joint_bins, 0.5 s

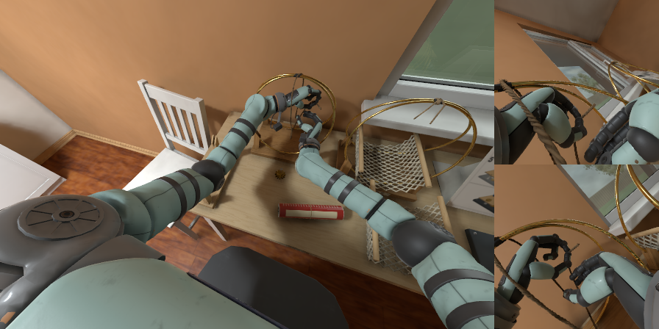R joints 59 13 -66 66 114 59 -2, 653 70 930, 66 76 2, 75 -66 6, 17, tips 13 24 104, 18 54 105, 3 54 105. L joints 51 8 3 58 113 -55 -67, 683 36 974, 48 -72 -51, -30 41 -86, 0, tips 15 -33 91, 16 -43 92, 5 -38 53. Torso joints 240. Base. Head 24 49. Camera 132 32 1353, 50 27 -83, 40 -91 -5

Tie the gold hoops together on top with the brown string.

142 106 129 85 124 114 149 55 128 128 128 128 128 128 128 128 128 128 128 128 128 128 128 128 0 128 128 128 128 128 128 128 128 128 128 128 128 128 128 128
